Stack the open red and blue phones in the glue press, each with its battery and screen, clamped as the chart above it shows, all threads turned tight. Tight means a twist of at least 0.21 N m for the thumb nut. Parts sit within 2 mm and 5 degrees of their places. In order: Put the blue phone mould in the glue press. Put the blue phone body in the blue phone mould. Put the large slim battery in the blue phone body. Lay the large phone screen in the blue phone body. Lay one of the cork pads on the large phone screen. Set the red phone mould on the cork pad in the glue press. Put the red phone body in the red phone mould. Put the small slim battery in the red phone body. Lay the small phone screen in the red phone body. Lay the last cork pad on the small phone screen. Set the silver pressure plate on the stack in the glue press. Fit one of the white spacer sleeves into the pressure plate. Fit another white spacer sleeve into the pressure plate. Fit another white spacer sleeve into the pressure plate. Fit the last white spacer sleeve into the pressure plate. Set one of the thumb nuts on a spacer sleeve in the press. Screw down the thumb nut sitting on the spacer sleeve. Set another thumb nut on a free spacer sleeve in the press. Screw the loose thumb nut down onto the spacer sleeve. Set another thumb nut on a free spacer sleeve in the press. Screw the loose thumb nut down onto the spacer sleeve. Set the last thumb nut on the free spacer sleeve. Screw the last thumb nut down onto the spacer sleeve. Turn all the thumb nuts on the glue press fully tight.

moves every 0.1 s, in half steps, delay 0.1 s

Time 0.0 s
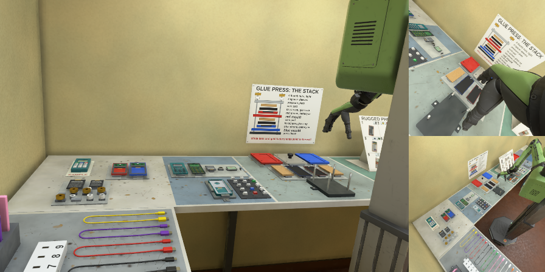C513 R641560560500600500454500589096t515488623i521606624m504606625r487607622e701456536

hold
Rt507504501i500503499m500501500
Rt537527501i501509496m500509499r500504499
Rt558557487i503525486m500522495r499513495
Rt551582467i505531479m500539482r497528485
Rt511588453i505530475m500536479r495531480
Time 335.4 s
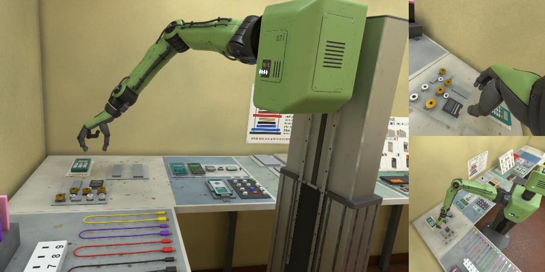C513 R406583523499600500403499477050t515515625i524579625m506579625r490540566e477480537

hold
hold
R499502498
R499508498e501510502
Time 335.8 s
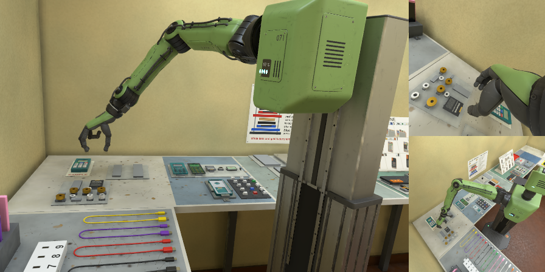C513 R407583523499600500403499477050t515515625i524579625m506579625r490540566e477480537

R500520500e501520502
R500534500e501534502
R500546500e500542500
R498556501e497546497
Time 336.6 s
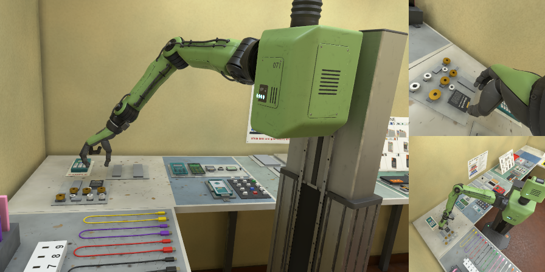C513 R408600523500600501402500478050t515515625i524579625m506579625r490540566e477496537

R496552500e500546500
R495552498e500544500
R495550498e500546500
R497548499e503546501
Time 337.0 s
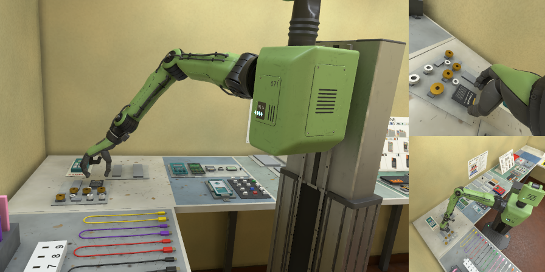C513 R408610523500600501402500478050t515515625i524579625m506579625r490540566e477506537

R497540499e504546505
R497526499e503534503
R498510501e503514501
hold
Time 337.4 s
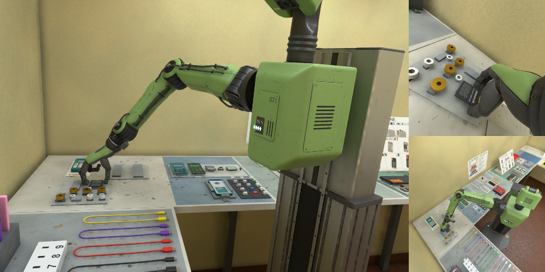C513 R407615523499600500403499477052t515513624i524579625m506579625r490540566e477512536

R503506501
hold
Rt500503500
hold
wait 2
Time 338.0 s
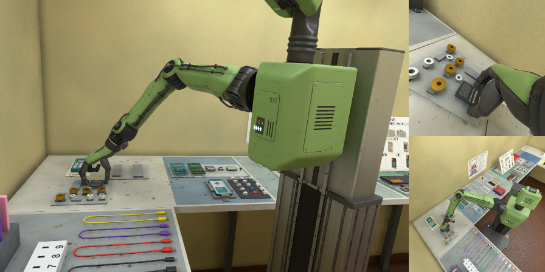C513 R407615523500600500403500477052t515513624i524579625m506579625r490540566e476512536

Rt501504500
hold
Rm500501501
Rt501505500
hold
R503504501
R503502501t501505500
hold
R503502501t500505499
hold
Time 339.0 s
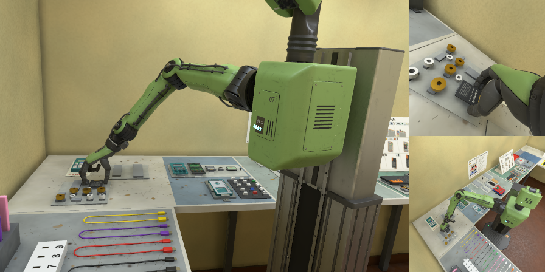C513 R407615523499600500403499477050t515515625i524579625m506579626r490540566e477512537

Rt500503500
Rt500498500m500501500
Rt500496501
hold
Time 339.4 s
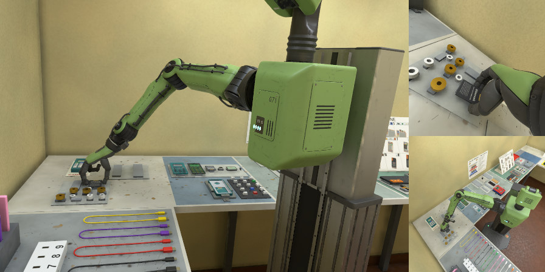C513 R407615523499600500403499477047t515518624i524579625m506579625r490540566e477512537

R503500501498500501500t500495501
R504500500
Rt499495500m500499500
Rt499495500
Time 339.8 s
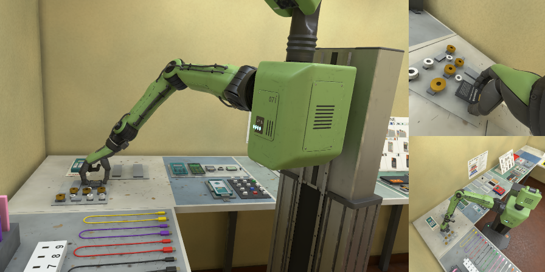C513 R407615523499600499403499477050t515515625i524579625m506580626r490540566e478512537

hold
Rt500504500i500495500m500495500
Rt500505500m500495500
Ri500495500m500494500
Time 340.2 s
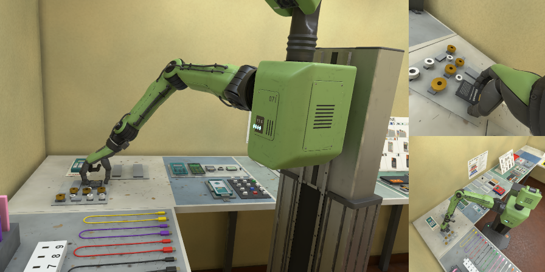C513 R407615523499600499403499477048t515515625i524577625m506577626r490540566e478512537

Rt500505500i500496500
Rt500503500i500499500m500499500
Rt501508499i500498500m500497499r500500497
hold
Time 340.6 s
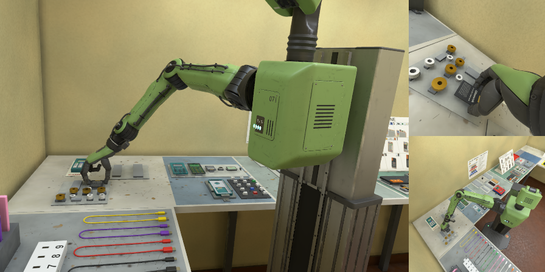C513 R407615523499600499403499477044t515515625i524574625m506574626r490540566e478512537

Rt501509499i499496500m500496499
Rt500509499i499496499r500500497
hold
Rr500500497
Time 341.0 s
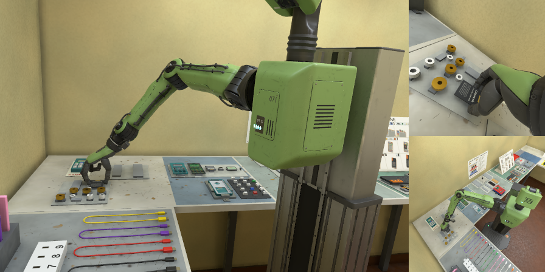C513 R407615523499600499403499477043t515516625i523573625m507573625r490540562e478512537

R500498500r500500497
R500490500e503492503
R500480500e503482503
R500466500t501510499r499501499e503470501
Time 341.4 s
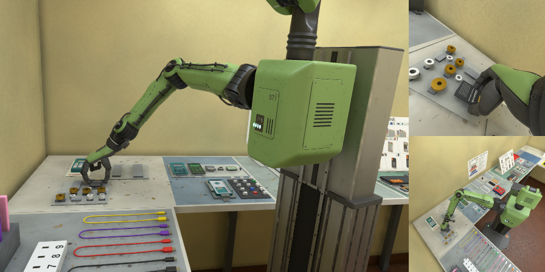C513 R407614523499600499403499477043t515516625i523574625m507573625r490540559e478510538

R502456499e503462501
R502448499e503456501
R502442499t501509499i500496500m500496499r500501499e503456503
R503442501e503456501
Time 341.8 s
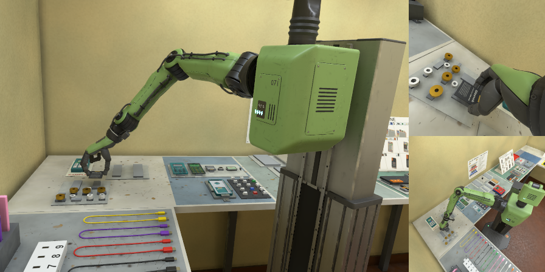C513 R407603523498600498403498477042t515517625i523574625m507574626r490541558e478501538

R504444500e501456502
R506446499e500456500
R506448499e500456500
R506450499e500456500
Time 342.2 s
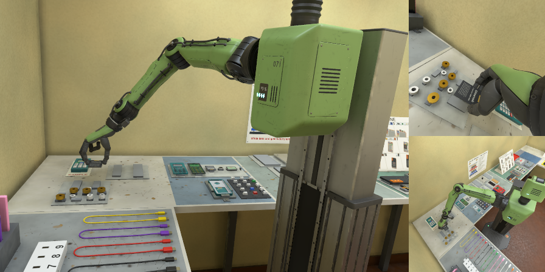C513 R407593523498600498403498477042t515517625i524574626m507574625r490542557e478491538

R504446500e500456500
R504446500e500454500
R504446500e500456500
R506448499e500456500
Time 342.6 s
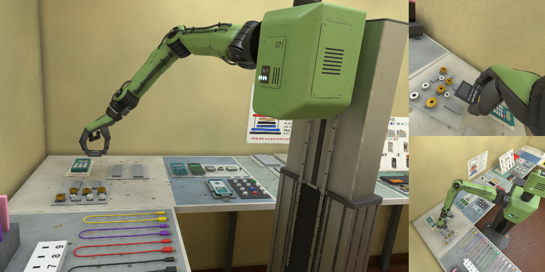C513 R406583523498600498403498477042t515517625i524574626m507574625r490542557e478481538

R506448499e500456500
R506446499e500456500
R504448500e500456500
R504448500e500456500
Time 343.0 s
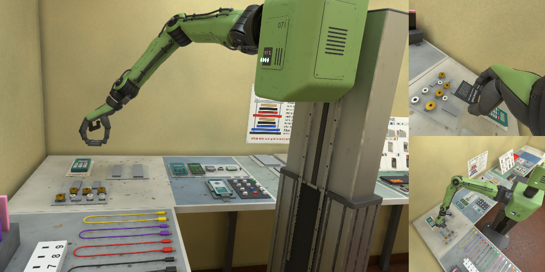C513 R407573523498600498403498477042t515517625i524574626m507574625r490542557e478471538

R506450499e500456500
R506458499e500456500
R504468500e499464498
R502482499e499480498
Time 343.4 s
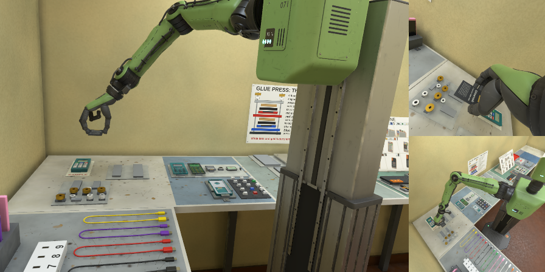C513 R407565523499600499403498477042t515517625i524574626m507574625r490542557e478462538

hold
hold
hold
B497500498
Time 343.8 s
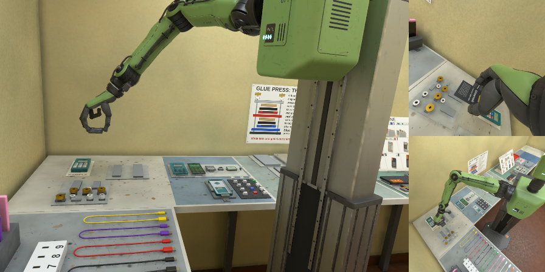C513 R407564523499600499403499477042t515517625i524574626m507574625r490542557e478461538

B491500495
B483500491
B475500487
B467501483
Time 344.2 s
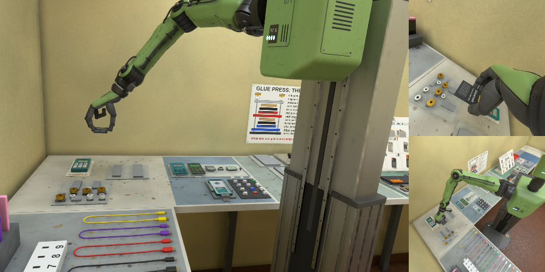C513 R414564529499600499402499480042t515517625i524574626m507574625r490542557e486461542

B460501479
R503498503 B454501477
B448501474
B443502470
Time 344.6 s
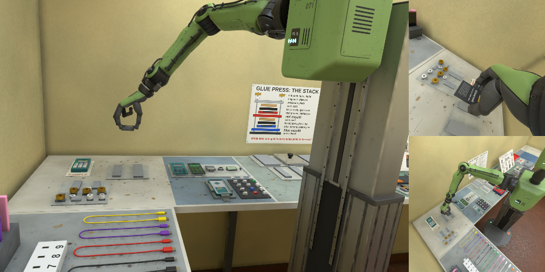C513 R438564548499600499401499487042t515517625i524574626m507574625r490542557e511461556

Rt499509499 B438502468
B434502467
B431502465
R502498499 B429502463
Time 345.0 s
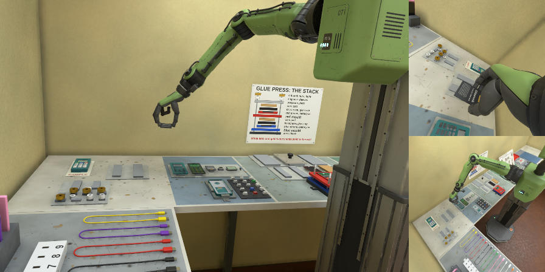C513 R475564572499600499400499497042t514517625i524574626m507574626r490542557e548461572

B427503462
B427503462
Rt502509499m499496499 B427503463
B428502465
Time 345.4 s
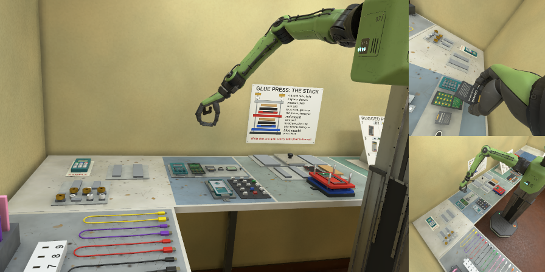C513 R520564594498600499400499508042t514517625i524574626m507574626r490542557e591461586

B430502465
B433502465
B437502466
B441502469
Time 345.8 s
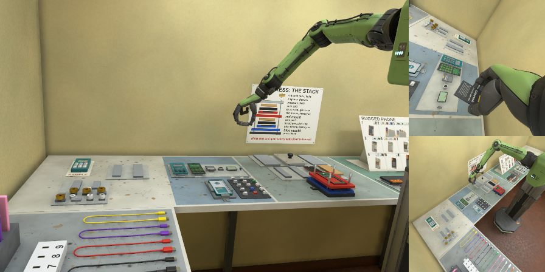C513 R562564610498600500402498518042t515517625i524574626m506574625r490542557e633461595

B446502473
B452502476
B459501480
R495500498 B465501484
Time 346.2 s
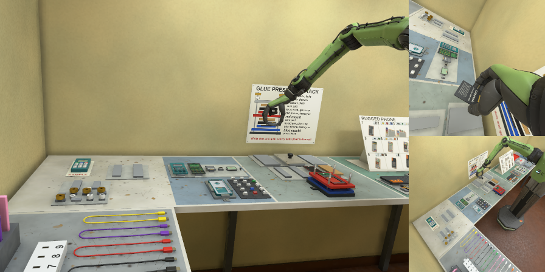C513 R594564619498600500403498526042t515517625i524574626m506574625r490542557e663461598

R494500496 B472501487
B480501490
R497500499 B488501494
hold
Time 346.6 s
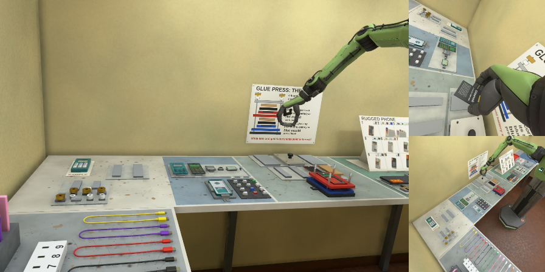C513 R608564621498600500404498529042t515517625i524574626m506574625r490542557e676461598

hold
hold
Rt500509499
hold
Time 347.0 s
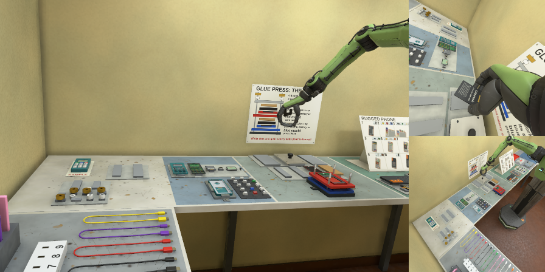C513 R607564621499600500404499529042t515517625i524574626m506574625r490542557e676461598

hold
hold
hold
R503504497 B500500500
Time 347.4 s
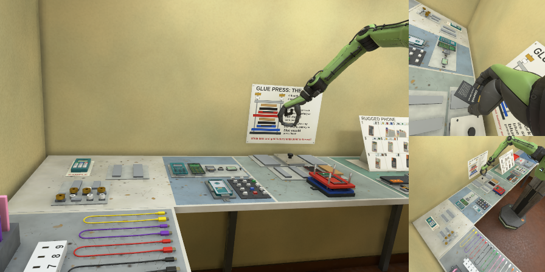C513 R608564621498600500404499529042t515517625i524574626m506574625r490542557e676461599

R520520480502494499500
R539536461505490496500
R555550442506486495500
R561554431506482495500
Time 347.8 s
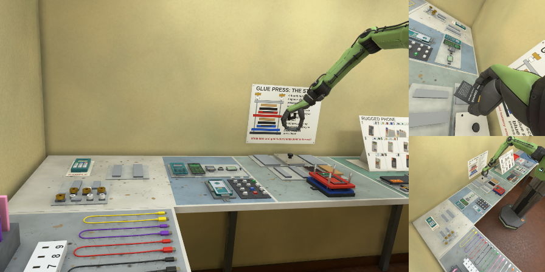C513 R615571614501600503403500523042t515517625i524574626m506574625r490542557e682465599

R561552420505480498500
R558546413505480498500
R555538408507480497500
R553530402507478497500
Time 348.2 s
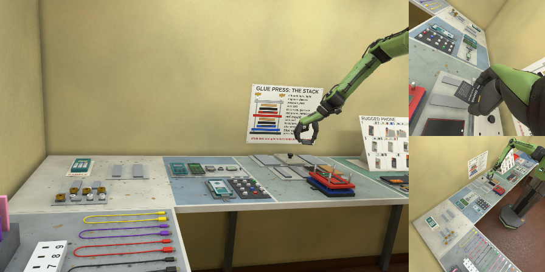C513 R627581596502600508400501508042t515517625i524574626m506574625r490542557e696475599

R548522397508478499500
R543512395509476500500
R536502394507476501500
R532492396507478501500
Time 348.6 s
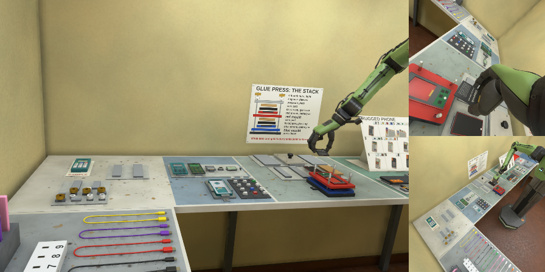C513 R637584575500599515400501491042t515517625i524574626m506574625r490542557e710487594

R526486407507480501500
R520482423507482501500
R513482441505486502500
R508484459503490503500
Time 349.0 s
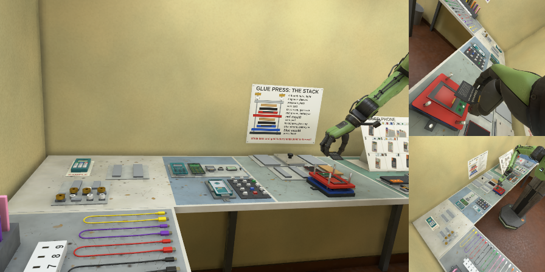C513 R641581558496598520402501479042t515517625i524574626m506574625r490542557e720495587

R504492479503494501500
R501498493500498500500
hold
hold
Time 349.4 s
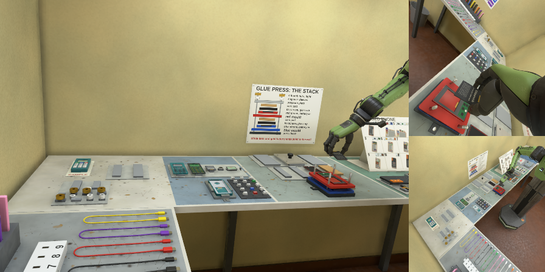C513 R641580555495598520403500476042t515517625i524574626m506574625r490542557e722497586

hold
hold
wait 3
R499494498
R497490499
